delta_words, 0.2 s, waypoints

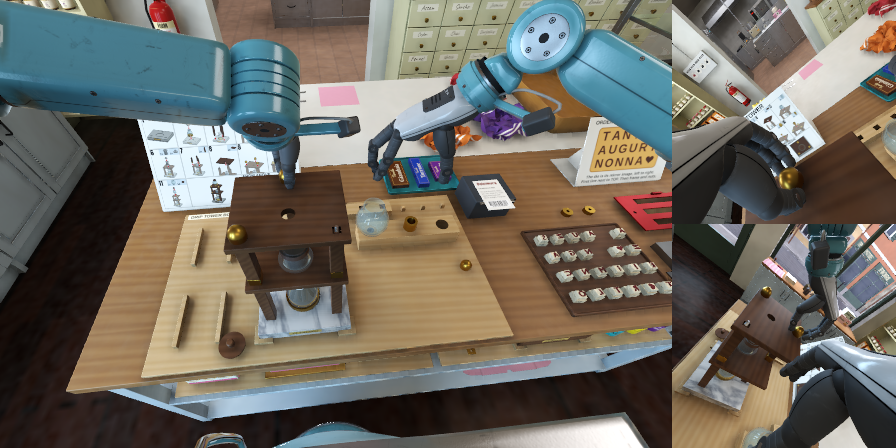R 117 317 360, 0 100 0, -99 0 16, 90, tips 15 -7 124, 23 96 127, 7 100 125. L -81 332 377, 0 100 2, 28 2 -96, 25, tips 15 -27 124, 24 -67 125, 6 -66 125. Base. Camera 1439, 0 78 63, 100 0 0

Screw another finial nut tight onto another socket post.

R right 0 open 1t500501500i501504498m500500500 L near 1 ccw 5 close 4t500497501i500504501m500499500 B500500500
